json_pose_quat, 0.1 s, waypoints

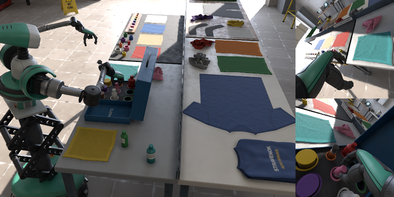R 588 -134 901, 0 12 -99, 100 0 0, 24, tips 15 26 125, 24 65 125, 6 64 125, -10 43 56, -22 41 51. L 633 312 1040, 0 0 -100, -99 11 0, 66, tips 15 -6 125, 23 -88 126, 6 -87 126, -10 -40 66, -22 -39 59. Base. Camera -284 -1634 2002, 50 64 -58, 79 -61 0
{"right": {"position": [0.588, -0.134, 0.901], "rotation": [0.042, -0.706, -0.705, -0.045], "gripper": 0.024, "thumb": [0.015, 0.026, 0.125], "index": [0.024, 0.065, 0.125], "middle": [0.006, 0.064, 0.125], "ring": [-0.010, 0.043, 0.056], "little": [-0.022, 0.041, 0.051]}, "left": {"position": [0.633, 0.312, 1.040], "rotation": [0.002, 0.667, -0.745, 0.000], "gripper": 0.066, "thumb": [0.015, -0.006, 0.125], "index": [0.023, -0.088, 0.126], "middle": [0.006, -0.087, 0.126], "ring": [-0.010, -0.040, 0.066], "little": [-0.022, -0.039, 0.059]}, "base": [0.000, 0.000, 0.000]}

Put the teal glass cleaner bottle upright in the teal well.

{"right": {"gripper": 0.043, "thumb": [0.015, 0.018, 0.125], "index": [0.024, 0.075, 0.125], "middle": [0.006, 0.076, 0.125], "ring": [-0.010, 0.040, 0.062], "little": [-0.021, 0.040, 0.055]}, "left": {"position": [0.632, 0.312, 1.040], "rotation": [0.001, 0.662, -0.750, 0.000], "gripper": 0.067, "little": [-0.021, -0.039, 0.059]}}
